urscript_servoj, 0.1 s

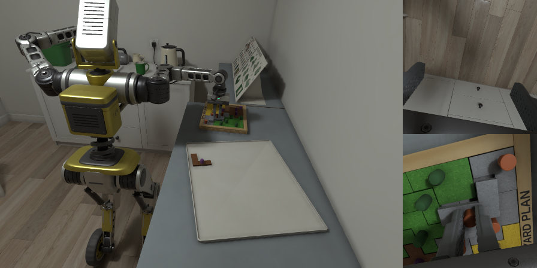R joints 84 -11 87 116 94 95 77, 289 -468 51, 1 0 -100, 3 100 0, 15. L joints 116 48 -101 90 -73 98 -138, 469 254 195, 0 0 -100, 0 100 0, 110. Torso joints 363. Base. Camera -833 -462 644, 84 5 -54, 9 -99 4
servoj([1.4746, -0.1879, 1.5148, 2.0315, 1.6436, 1.6524, 1.3381]) # right
rq_move(220) # right
servoj([2.0248, 0.8335, -1.7704, 1.5737, -1.2684, 1.7098, -2.4101]) # left
rq_move(0) # left
set_torso([0.363])
set_base([0.000, 0.000, 0.0000])

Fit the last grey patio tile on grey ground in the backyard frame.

servoj([1.4692, -0.1883, 1.5210, 2.0306, 1.6511, 1.6478, 1.3382]) # right
rq_move(254) # right
